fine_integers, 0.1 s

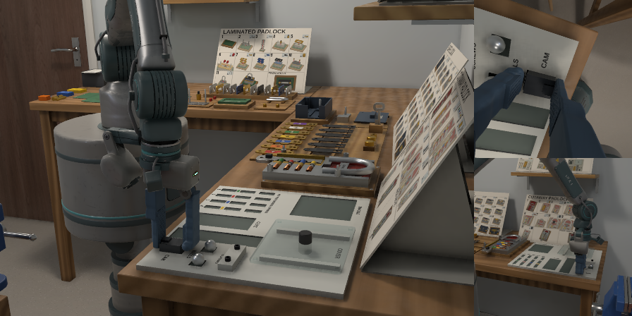R 338 -459 26, -6 0 -100, -100 0 6, 41. Base. Camera 748 -1232 423, -32 90 -29, 95 32 -3
33844,-45934,2565,21975,-21895,-636,4145,0,0,0

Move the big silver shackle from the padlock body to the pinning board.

33838,-45933,2714,21982,-21902,-625,4145,9,3,0
